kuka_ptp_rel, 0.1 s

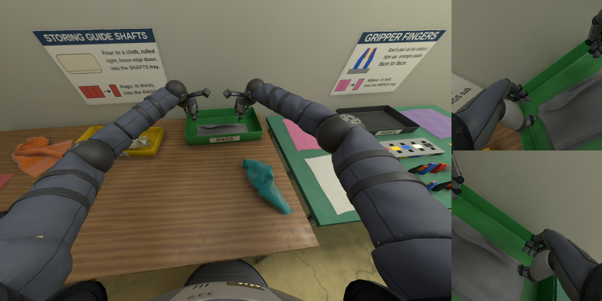R joints 84 11 -87 46 68 -52 34, 766 -66 915, 1 7 -100, 99 15 3, 29, tips 15 25 124, 21 69 125, 4 69 125, -13 69 122, -28 71 109. L joints 72 23 -63 66 43 -67 44, 741 147 930, 6 -7 -100, -100 -5 -5, 29, tips 15 -25 125, 21 -69 125, 4 -69 126, -13 -69 122, -27 -71 109. Torso joints 655. Base. Head 0 48. Camera 130 -1 1365, 67 0 -74, 0 -100 0

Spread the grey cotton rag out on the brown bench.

R: PTP_REL {A1 0.04, A2 -0.46, A3 -0.39, A4 0.96, A5 -1.50, A6 -0.36, A7 2.71}
R: GRIP(29.6)
R: SET_ring({ring_x 0.0, ring_y 0.9, ring_z 0.0})
L: PTP_REL {A1 -0.35, A2 2.05, A3 0.53, A4 2.64, A5 0.13, A6 -0.25, A7 0.02}
L: GRIP(30.0)
